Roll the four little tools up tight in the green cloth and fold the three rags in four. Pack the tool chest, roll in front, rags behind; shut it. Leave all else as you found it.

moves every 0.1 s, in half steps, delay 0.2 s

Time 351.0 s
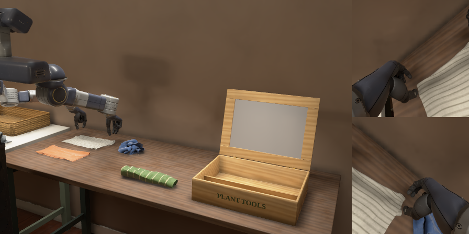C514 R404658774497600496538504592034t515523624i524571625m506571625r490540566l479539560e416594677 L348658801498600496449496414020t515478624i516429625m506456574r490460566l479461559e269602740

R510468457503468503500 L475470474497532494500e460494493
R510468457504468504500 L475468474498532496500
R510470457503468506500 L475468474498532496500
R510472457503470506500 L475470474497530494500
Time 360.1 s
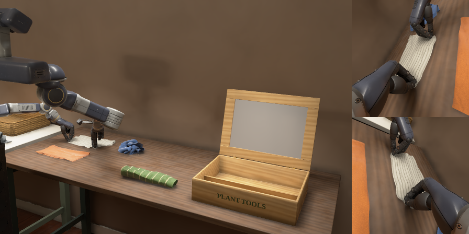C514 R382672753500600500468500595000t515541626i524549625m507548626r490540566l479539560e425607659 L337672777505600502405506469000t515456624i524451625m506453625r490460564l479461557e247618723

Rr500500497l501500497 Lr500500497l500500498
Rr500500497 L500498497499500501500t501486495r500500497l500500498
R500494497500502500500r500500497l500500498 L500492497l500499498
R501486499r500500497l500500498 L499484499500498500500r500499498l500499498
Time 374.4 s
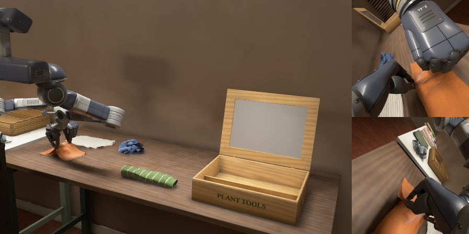C514 R338661715509598520411499546000t513538624i517551625m506545563r490543556l478542551e426605659 L350661737502600499411502545000t514460626i517448626m506455563r490457556l478459551e254614730

hold
R501492496 L500490497
R504482496 L503480497e502488510
R505472494 L506472497e505482515
R507466493 L507466496501500501500
R510460493 L508460494
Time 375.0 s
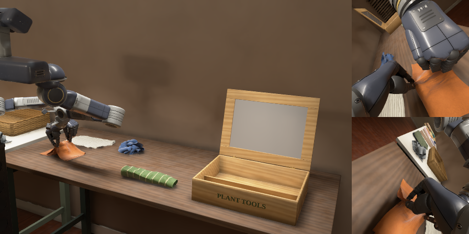C514 R338659715509598520411499546000t513538624i517551625m506545563r490543556l478542551e426604659 L351658737502600499411502545000t514460626i517448626m506455563r490457556l478459551e254612731

R510458493499500499500 L508456494500500503500
R510456493e511468505 L507456493500500503500
R508458491e510470504 L507456496
R508458494e509472503 L507456496
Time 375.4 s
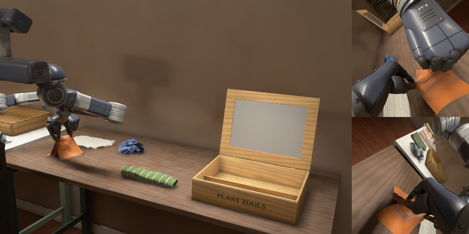C514 R340650713509598519411499546000t513538624i517551625m506545563r490543556l478542551e429600659 L352650736500600499411501545000t514460626i517448626m506455563r490457556l478459551e256608734

R508458494 L508456494
R507460493 L507462493
R505466494 L505468494
R504474496 L504474496
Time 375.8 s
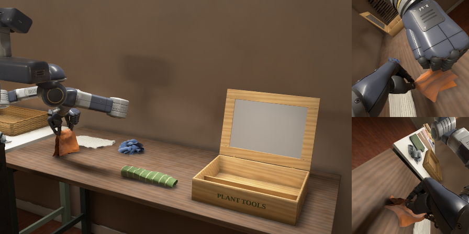C514 R342641712509598519411499546000t513538624i517551625m506545563r490543556l478542551e431594659 L354641736500600500411500545000t514460626i517448626m506455563r490457556l478459551e257604737

R503482497 L503482497
L501490499
L500496497
hold
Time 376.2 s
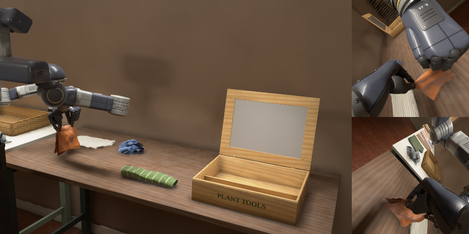C514 R343636712509598519411499546000t513538624i517551625m506545563r490543556l478542551e432591659 L355636735500600500411500545000t514460626i517448626m506455563r490457556l478459551e259601738

hold
hold
hold
hold
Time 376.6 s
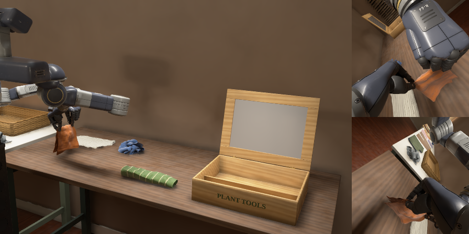C514 R343636712509598519411500546000t513538624i517551625m506545563r490543556l478542551e432590659 L355636735500600500411500545000t514460626i517448626m506455563r490457556l478459551e259601738

hold
R500498497
R499500499 L499502499
R496508499 L497508500
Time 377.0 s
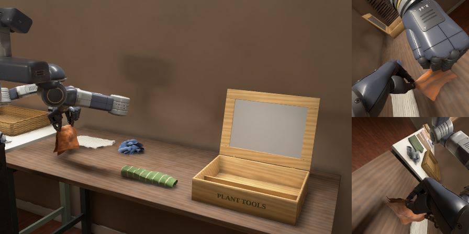C514 R343636712509598519411500546000t513538624i517551625m506545563r490543556l478542551e432590659 L355636735500600500411500545000t514460626i517448626m506455563r490457556l478459551e259601738

R493516502 L493516502e494502497
R490522502 L490522502
R486524503499500499500 L487524505
R482524508498500496500 L480524506498500496500
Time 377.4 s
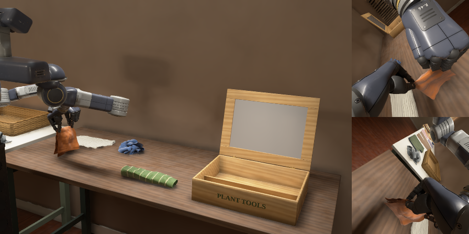C514 R342638712509598519411500546000t513538624i517551625m506545563r490543556l478542551e432591659 L354638735500600500411500545000t514460626i517448626m506455563r490457556l478459551e258602738

R476524511498502493500 L475522509498500493500
R471522511497502492500 L473522511497500492500
R471520511495502490500 L472520512495500490500
R472518512497502492500e466496542 L471520511495500490500
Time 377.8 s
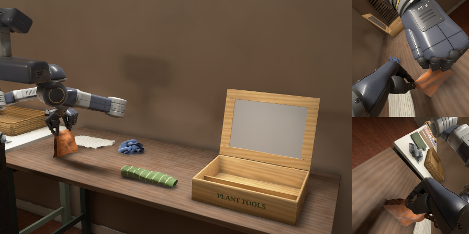C514 R338644714513598517411504546000t513538624i517551625m506545563r490543556l478542551e428594664 L350644738504600498411504545000t514460626i517448626m506455563r490457556l478459551e254606735

R472520512497502492500e466496539 L471520511496500493500
R473520511497502492500 L473520511496500493500
R473522511497502492500 L473522511497500492500
R473522511497502492500 L473522511497500492500
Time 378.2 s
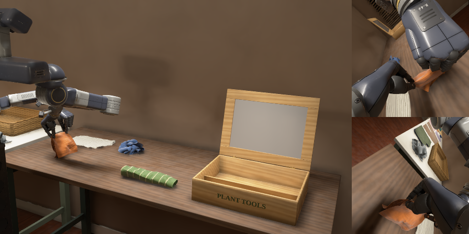C514 R332649717520597514413511547000t513538624i517551625m506545563r490543556l478542551e420594673 L344648741510599495411512545000t514460626i517448626m506455563r490457556l478459551e248611729

R473520511497502492500 L473522511496500493500e485514481
R473520511496502493500 L473522511496500493500e487512482
R473522511496502493500 L473522511497500492500e489514479
R475522509497502492500 L473522511497500492500e492514479
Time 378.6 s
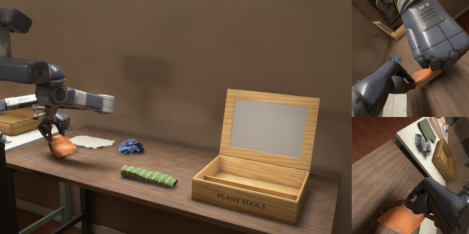C514 R327654720526596510414518548000t513538624i517551625m506545563r490543556l478542551e412595681 L338653743516598492412519544000t514460626i517448626m506455563r490457556l478459551e244616723

R475522509497502492500 L475522509495500490500e494514480
R473522511497502492500 L475522509497500492500
R475520512497502492500 L473520511496500493500
R475520512497502492500 L473520511496500493500
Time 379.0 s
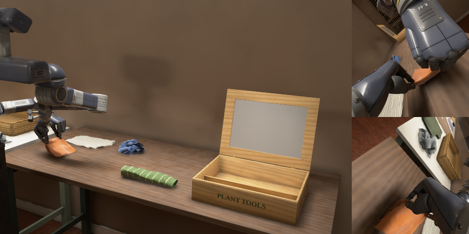C514 R322658723532595507416524549000t513537624i517551625m506545563r490543556l478542551e403595686 L334658746523597489414525544000t514460626i517448626m506455563r490457556l478459551e241619718

R475522509497502492500 L476522511497500492500
R475522509496502493500 L475522509497500492500
R475522509496502493500 L473522511497500492500
R473522511497502492500 L473522511496500493500
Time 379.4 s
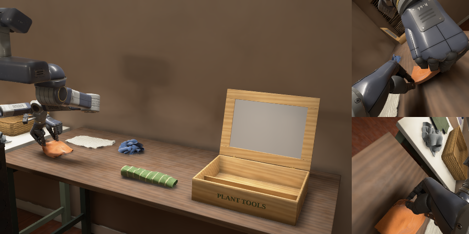C514 R315664726539592503419532549000t513537624i517551625m506545563r490543556l478542551e393596690 L327663749529594486416533543000t514460626i517448626m506455563r490457556l478459551e241622715

R476520511498502493500e454498511 L476522511496500493500
R479518511498502493500 L479518508497500492500
R483514506497502494500 L483514506497500494500
R487510502 L487510505498500496500
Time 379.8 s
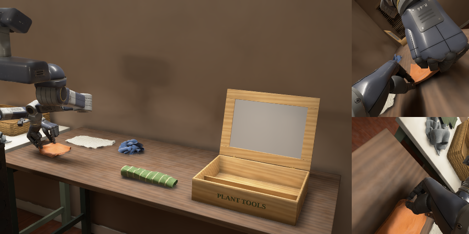C514 R310668729544590499422538549000t513537624i517551625m506545563r490543556l478542551e382597693 L322668752535592482418539541000t514460626i517448626m506455563r490457556l478459551e241624713

R493506502500500497500 L493506502
R497502500501500499500
hold
hold
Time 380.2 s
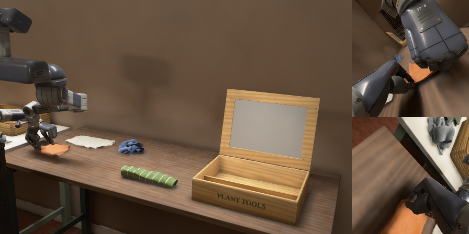C514 R308671730547588498423541549000t513537624i517551625m506545563r490543556l478542551e376597694 L320670753538591481419542541000t514460626i517448626m506455563r490457556l478459551e242624712

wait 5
R499496499t503517494i503484493m500500501 L499498499t503480493i503518493m500500501
R497496500t502506498i501496498m500499504r500498504l500499501 L497496500t502493496i501505497m500501504r500500503l501501502
R494494500t502492499i499512500m500500506r500496505l501498505 L494494500t502509499i499489500m500501506r500503505l501502506
R494494500t501486500i498518500m500498508r500498509l501498508 L494494500t501515498i498481500m500502508r500502509l500502505
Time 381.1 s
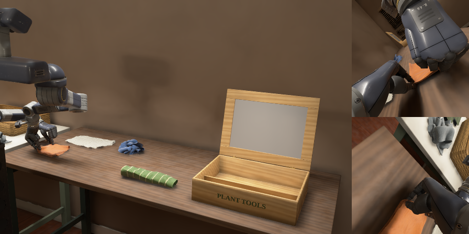C514 R308670730546589498423541549000t513537624i517551625m506545563r490543556l478542551e376597694 L320670753538591481419542541000t513460626i516448626m506455563r490457556l478459551e242624712

R496494502t501484501i498519500m500500506 L494494500t501515499i498480499m500501508l500501503
R496496502t500491501i499510500m500500505 L494494500t500510499i499488499r500500504l500500502
R494496500m500500502r500500502 L493494502t500503500i500497500r500500502e496492507
R494496500m500500502 L494494500m500499501l500500502e495490509
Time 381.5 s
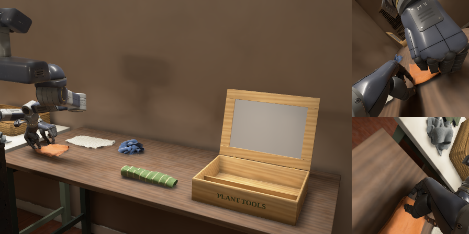C514 R306670731546589498423541549010t515529624i516564625m506543570r490540563l479539557e375596694 L318670754538591481419542541009t515470624i516437626m506457570r490460563l478461556e241624713

R497496500t500501500 L497496500e499496507
Ll500500502
hold
L501498496l501500501
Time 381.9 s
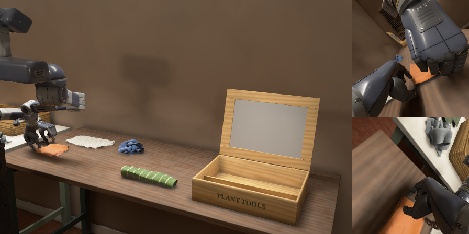C514 R305669731546589498423541549020t515523625i515571625m506543574r490540566l479539559e374596694 L317669754538591481419542541018t515477624i515430625m506457574r490460566l478461558e240623713

hold
hold
R501484496502500504500 L500486500500500503500
R503466494503498508500 L499470501502500507500
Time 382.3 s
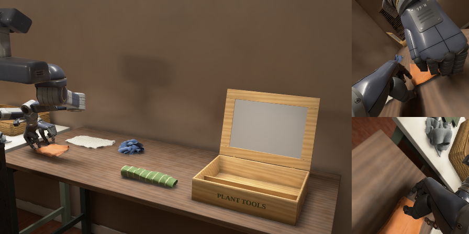C514 R305669731546589498423541549019t515524625i515571625m506543574r490540566l479539559e374596694 L317669754538591481419542541018t515476624i515430625m506456574r490460566l479461560e240623713

R507450493506496511500e535480503 L500456503506500511500
R514442494506498514500 L500450506507500512500
R529448492503504517500 L502454510506494514500
R548460490502510518500 L506462514505486513500
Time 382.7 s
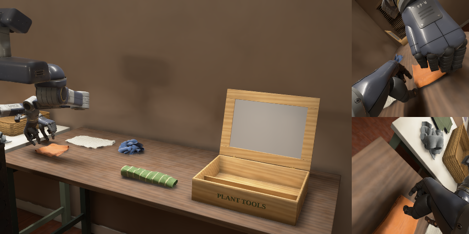C514 R306661731540591502420534549019t515524625i515571625m506543574r490540566l479539559e379594694 L317662755532593484417536542018t515476624i515430625m506456574r490460566l479461560e238621714

R566474488501516520500 L509476517502480510500e490484507
R577484488499520521500 L513486518500476508500
R583490487498522523500e596520445 L513492521500474508500
R582490486498522523500e590520436 L513494521503474508500
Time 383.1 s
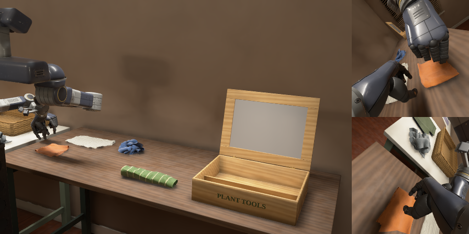C514 R317654729527596501421522557019t515524625i515571625m506543574r490540566l479539559e395594690 L318656759525596489410527533018t515476624i515430625m506456574r490460566l479461560e236616716

R582490486498520523500e583520429 L513494521503474508500
R582490486498520520500 L513492521502474507500
R580492487498520520500 L513492521502474507500
R576492492499520521500 L513492521500474508500
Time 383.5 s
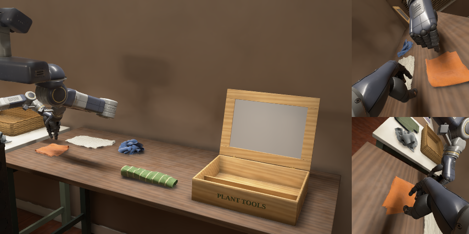C514 R334652726509599497428509569019t515524625i515571625m506543574r490540566l479539559e415599676 L320654765520598495403521515018t515476624i515430625m506456574r490460566l479461560e235615717

R568496498499522518500 L515494519502474510500
R561500505498526514500 L515494519503476508500
R547504514499528510500 L513494521502476507500e502484516
R537506521500530506500 L512496519500474508500
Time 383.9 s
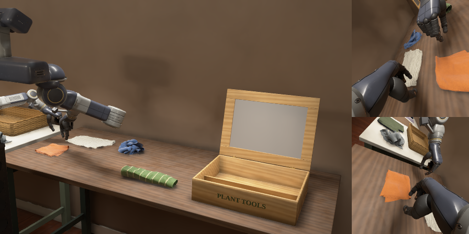C514 R349651725494600496440500580019t515524625i515571625m506543574r490540566l479539559e427604658 L323653770515599499401515495018t515476624i515430625m506456574r490460566l479461560e235614718

R532508524499530504500e500508492 L512498517499474507500
R531508526499530504500 L512500514499474504500
R531508529500532503500 L512502511496474502500
R529508527500532503500 L512504508494474500500
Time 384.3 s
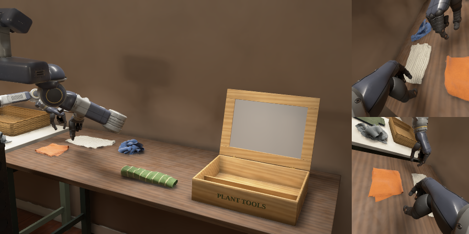C514 R357652730488599497459498591019t515524625i515571625m506543574r490540566l479539559e428607651 L326653774509600501403509477018t515476624i515430625m506456574r490460566l479461560e236611721

R528508526500532503500 L511508505494474500500
R529508525500530506500 L511508505494474497500
R531508526500530506500 L510508504494474497500
R529510527500532503500e489510503 L510506504493474499500e509502505
